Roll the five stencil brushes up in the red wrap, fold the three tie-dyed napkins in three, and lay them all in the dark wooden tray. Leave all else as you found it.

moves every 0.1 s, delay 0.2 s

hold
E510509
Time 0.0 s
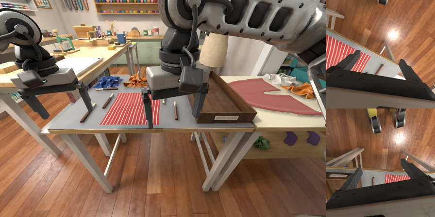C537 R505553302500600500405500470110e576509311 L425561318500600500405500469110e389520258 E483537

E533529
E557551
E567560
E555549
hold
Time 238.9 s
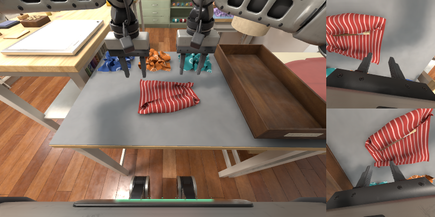C553 R522566336500600500400500500050e583521300 L475566331500600501400500499048e412509296 E500553

R500500500 L500500500
hold
hold
hold
R497502497500508500507 L497502505500504500500
R494503493500516500514 L494503509500508500497
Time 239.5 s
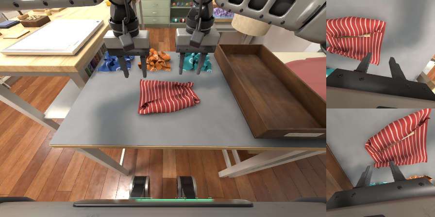C553 R522566336500600500400500500050e583521300 L475565331500600500400500499051e412509296 E500553

R491504490500518500500 L492504512500510500500
R490505488500518500507 L491505515501510500500
R490505487499519500500 L490506517501510500500
R489505487499519500507 L489506517500510500500
R488506486500519500500 L489506518500509500500
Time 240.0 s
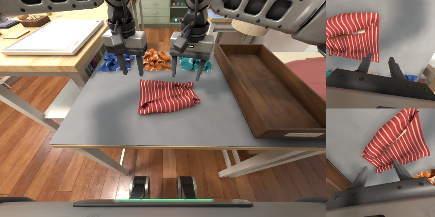C553 R517568330500600499406500533071e582521300 L471568338500600500401500517048e412512296 E500553

R487506486500518500507 L489506519500509500497
R488506486500518500500 L489506518500510500497
R489506487500519500508 L489506517501510500500
R489507488500519501500 L491505515501509500500
R490507490500518501507 L492505513500509501500
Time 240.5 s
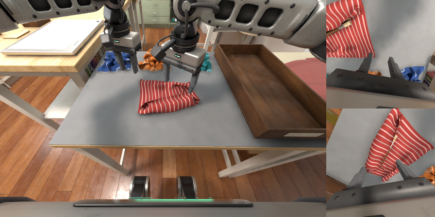C553 R510571323500600500424500564093e579522302 L465571348501600500406501535045e412516297 E500553

R492507492500518500500 L493504511500510501500
R494508494500519500500 L495503509501509500500
R495509496500519500500 L497501505501505500500
R496510497500518500500 L499500501500502500500
R497511498500518500500
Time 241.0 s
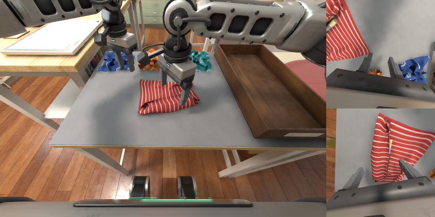C553 R506576319500600500451500587100e577523302 L461573353500600501413500549045e414517298 E500553

R498512499500517500500
R499513500500511500500e500501500
R499514499e500503500 Le501496500
R499515499
R500515499500500500497
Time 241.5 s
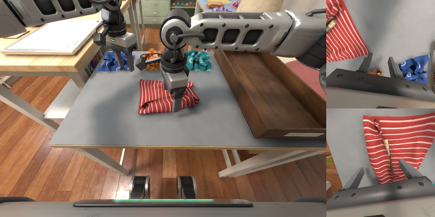C553 R505582318500600500474500596100e576525303 L461573353500600500413500550045e414517298 E500553

R500513500
R500510500
R500506500 L500500500
hold
hold
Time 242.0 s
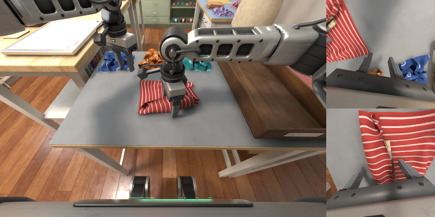C553 R505589318500600500474500596097e576529303 L461573353500600500413500550045e414517298 E500553

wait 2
R500499501500500500497
R500499502
R500499502500500500497
R499500502
R499500502500500500497
R500500502
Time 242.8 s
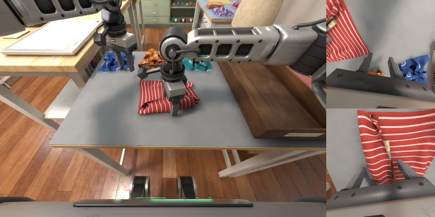C553 R505589318500600500474500596091e575529303 L461573353500600500413500550045e414517298 E500553

R500500501500500500497
hold
R500500500500500500497
hold
R500500500500500500497
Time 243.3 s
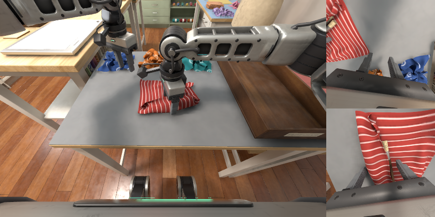C553 R505589319500600500474500596082e575529303 L461573353500600500413500550045e414517298 E500553

hold
R500500500500500500497
hold
R500500500500500500497
hold
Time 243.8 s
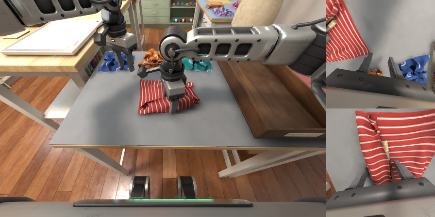C553 R505589319500600500474500596076e575529303 L461573353500600500413500550045e414517298 E500553

R500500500500500500497
hold
R500500500500500500497
hold
R500500500500500500497
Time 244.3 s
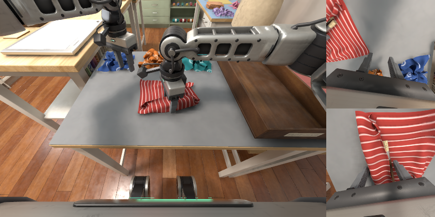C553 R505589319500600500474500596067e575529303 L461573353500600500413500550045e414517298 E500553

hold
R500500500500500500497
hold
R500500500500500500497
hold
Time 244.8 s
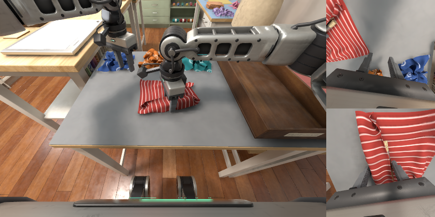C553 R505589319500600500474500596062e575529303 L461573353500600500413500550045e414517298 E500553

R500500500501500500497
hold
R500500501500500500497
hold
R500500500500500500497
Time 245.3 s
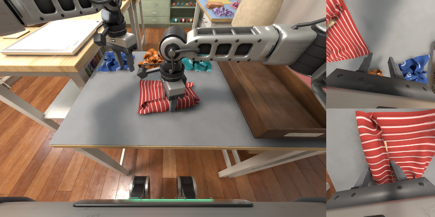C553 R505589319500600500474500596056e575529303 L461573353500600500413500550045e414517298 E500553

hold
R500500500500500500497
hold
R500500500500500500497
hold
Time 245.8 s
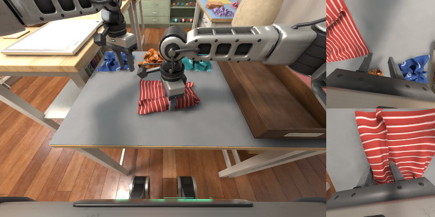C553 R505589319500600500474500596048e575529303 L461573353500600500413500550045e414517298 E500553

R500500500500500500497
hold
R500500500500500500497
hold
hold
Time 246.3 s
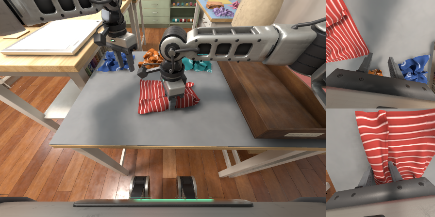C553 R505589319500600500474500596042e575529303 L461573353500600500413500550045e414517298 E500553

hold
hold
hold
hold
hold
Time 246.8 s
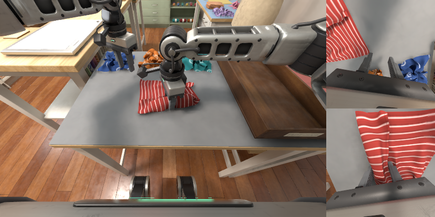C553 R505588319500600500474500596042e575529303 L461573353500600500413500550045e414517298 E500553

hold
hold
hold
hold
hold
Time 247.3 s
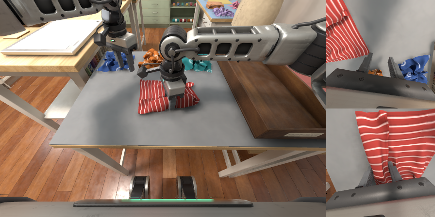C553 R505588319500600500473500596042e575529303 L461573353500600500413500550045e414517298 E500553

hold
hold
hold
hold
hold
hold
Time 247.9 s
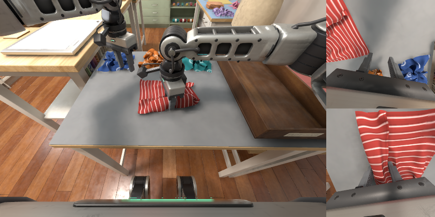C553 R505588319500600500474500596042e575529303 L461573353500600500413500550045e414517298 E500553

hold
hold
hold
hold
hold
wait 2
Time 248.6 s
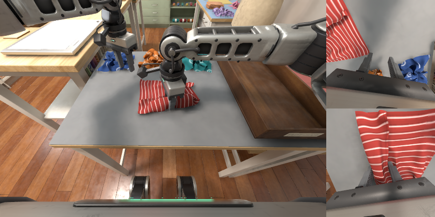C553 R505589319500600500474500596042e575529303 L461573353500600500413500550045e414517298 E500553

hold
hold
hold
hold
hold
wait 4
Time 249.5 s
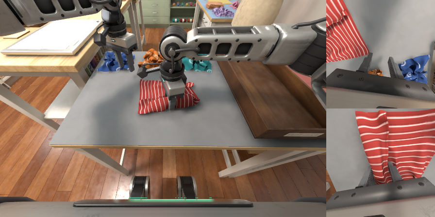C553 R505588319500600500474500596042e575529303 L461573353500600500413500550045e414517298 E500553

hold
hold
hold
hold
hold
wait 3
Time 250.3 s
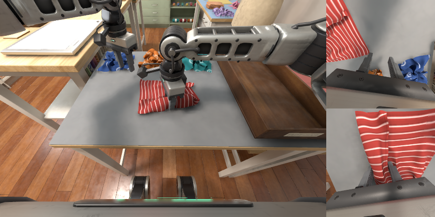C553 R505589319500600500474500596042e575529303 L461573353500600500413500550045e414517298 E500553

hold
hold
hold
R500501500500500500497
hold
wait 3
